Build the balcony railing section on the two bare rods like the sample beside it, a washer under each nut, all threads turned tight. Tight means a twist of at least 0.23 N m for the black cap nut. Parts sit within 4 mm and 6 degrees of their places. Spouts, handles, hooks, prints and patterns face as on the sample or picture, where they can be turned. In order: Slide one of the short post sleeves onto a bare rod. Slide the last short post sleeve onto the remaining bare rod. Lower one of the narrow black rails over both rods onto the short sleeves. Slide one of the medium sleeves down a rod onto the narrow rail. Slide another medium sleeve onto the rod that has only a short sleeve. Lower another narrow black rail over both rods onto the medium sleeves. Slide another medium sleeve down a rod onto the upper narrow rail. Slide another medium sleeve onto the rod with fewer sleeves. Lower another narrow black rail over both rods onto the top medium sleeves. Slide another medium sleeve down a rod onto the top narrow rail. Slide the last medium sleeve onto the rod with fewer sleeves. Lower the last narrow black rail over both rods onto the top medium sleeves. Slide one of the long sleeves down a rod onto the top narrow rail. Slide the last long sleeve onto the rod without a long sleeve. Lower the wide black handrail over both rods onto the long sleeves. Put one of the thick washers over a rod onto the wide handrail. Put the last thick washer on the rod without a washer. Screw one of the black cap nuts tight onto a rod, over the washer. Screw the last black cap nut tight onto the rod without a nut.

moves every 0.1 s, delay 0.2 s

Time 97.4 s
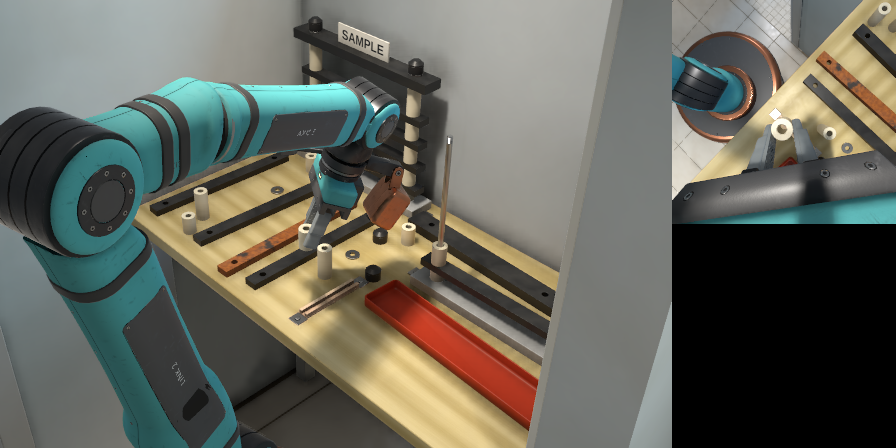C535 R491702525464593494481499598024

R538449479499482499500
R542452479499481499500
R544454479499481500500
R548458479499482500500
R552462479499482500500
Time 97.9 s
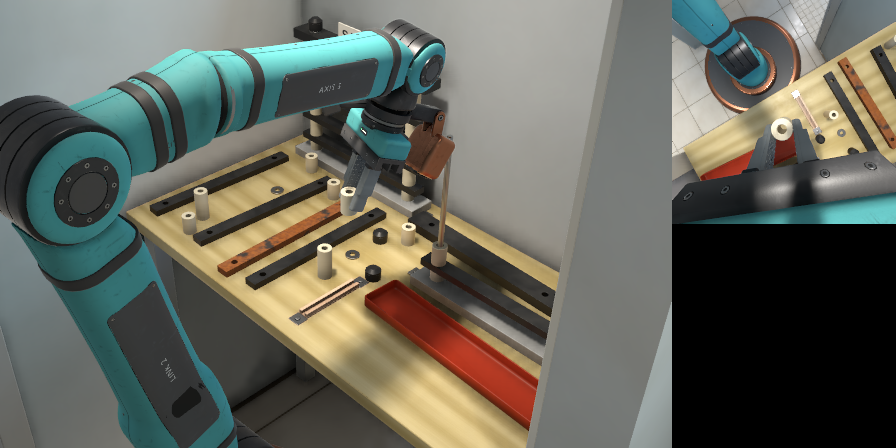C535 R508679516468594485455499589024

R557469480500482500500
R560475480500482500500
R562481481499482500500
R563485482499483499500
R565488482499483499500
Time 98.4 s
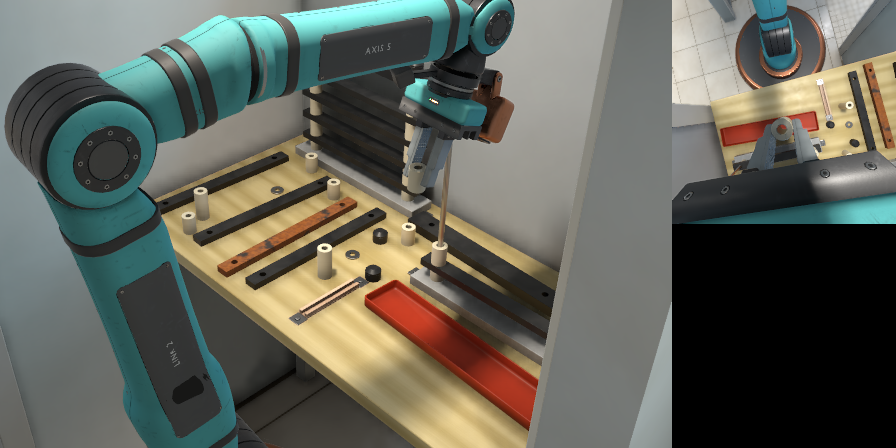C535 R532664507473593477432499574024

R566491483500483499500
R566492483500483499500
R565492483500482499500
R565491482499482499500
R564492482499482499500
